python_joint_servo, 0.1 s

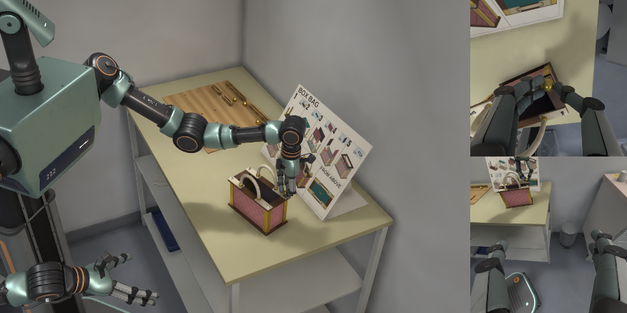R joints -21 46 137 70 -48 60, 411 -152 216, 50 71 -50, 82 -58 0, 126, tips 0 -75 146, 12 74 147, -12 74 147. L joints 46 16 60 11 -107 118, 621 376 142, 0 0 -100, 60 -80 0, 13, tips 0 16 146, 12 -14 147, -12 -14 147. Torso joints 804. Base. Camera 941 -820 1251, -30 72 -62, 92 39 1
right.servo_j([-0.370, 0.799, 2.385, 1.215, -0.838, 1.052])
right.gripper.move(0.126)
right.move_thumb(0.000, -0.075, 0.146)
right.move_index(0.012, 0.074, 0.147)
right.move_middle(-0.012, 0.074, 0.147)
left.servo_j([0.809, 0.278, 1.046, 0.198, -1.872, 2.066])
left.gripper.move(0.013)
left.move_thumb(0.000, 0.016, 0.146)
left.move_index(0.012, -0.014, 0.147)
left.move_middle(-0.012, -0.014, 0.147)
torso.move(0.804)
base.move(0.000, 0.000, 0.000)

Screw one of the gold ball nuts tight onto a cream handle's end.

left.servo_j([0.809, 0.278, 1.046, 0.199, -1.871, 2.066])
left.gripper.move(0.000)
left.move_thumb(0.000, -0.009, 0.133)
left.move_index(0.012, 0.006, 0.138)
left.move_middle(-0.012, 0.003, 0.139)
